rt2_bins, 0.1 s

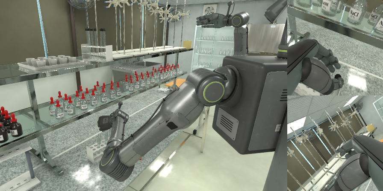R 724 7 861, 44 87 -24, 89 -38 25, 114, tips 18 -13 147, 25 124 148, 5 125 149, -15 125 145, -33 123 122. L 630 603 211, 71 -19 -68, -22 -97 4, 23, tips 20 -36 148, 28 -77 149, 7 -77 149, -12 -48 79, -26 -47 70. Camera -455 572 793, 93 -17 -33, -17 -99 2

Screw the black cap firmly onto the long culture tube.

0 128 128 128 128 128 128 0 128 128 128 128 128 128 128 128 128 128 128 128 128 128 128 129 128 128 126 128 140 201 128 128 128 128 128 128 128 128 128 128 128 128 128 128 128
